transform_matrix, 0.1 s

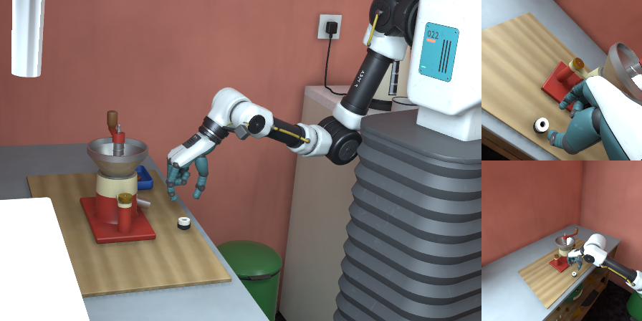R 466 -312 93, 0 0 -100, 99 -16 0, 23, tips 15 20 124, 15 73 125, 6 43 74, -10 40 66, -21 39 59. Base. Camera 1273 969 714, -56 -76 -33, -82 57 8
matrix: 0.163 0.987 -0.004 0.466 0.987 -0.163 -0.004 -0.312 -0.004 -0.003 -1.000 0.093; gripper: 0.023; thumb: 0.015 0.020 0.124; index: 0.015 0.073 0.125; middle: 0.006 0.043 0.074; ring: -0.010 0.040 0.066; little: -0.021 0.039 0.059
base: 0.000 0.000 0.000

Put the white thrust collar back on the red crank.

matrix: 0.158 0.987 -0.005 0.466 0.987 -0.158 -0.002 -0.312 -0.003 -0.005 -1.000 0.064; middle: 0.006 0.044 0.074
